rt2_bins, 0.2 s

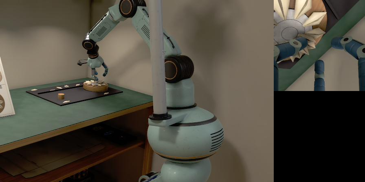R 572 -130 84, 17 -50 -85, 26 -81 53, 44, tips 0 -30 147, 26 15 147, -26 15 147. Base. Camera -804 1252 518, 60 -76 -25, -77 -63 9

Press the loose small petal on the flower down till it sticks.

0 129 130 124 128 128 128 177 128 128 128 128 128 128 128 128 128 128 128 128
